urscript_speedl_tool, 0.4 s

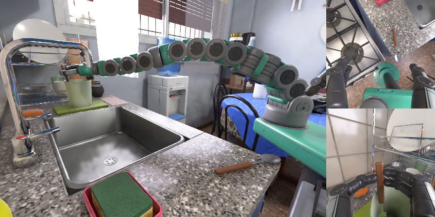R -460 50 726, -99 11 4, 3 -14 99, 10, tips 0 -15 129, 12 12 130, -12 12 131. L 320 47 239, -34 94 -2, -12 -3 99, 126, tips 0 75 145, 12 -74 147, -12 -74 147. Camera 384, 1 29 96, 100 -2 0

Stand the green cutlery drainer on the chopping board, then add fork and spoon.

speedl(in_tool([-0.014, -0.001, 0.002, 0.00, 0.00, 0.00]), a=5) # right
rq_move(255) # right
set_thumb([0.000, 0.000, 0.000]) # right
set_index([0.000, 0.000, 0.000]) # right
set_middle([0.000, 0.000, 0.000]) # right
speedl(in_tool([0.000, 0.000, 0.000, 0.00, 0.00, 0.00]), a=5) # left
rq_move(0) # left
set_thumb([0.000, 0.000, 0.000]) # left
set_index([0.000, 0.000, 0.000]) # left
set_middle([0.000, 0.000, 0.000]) # left
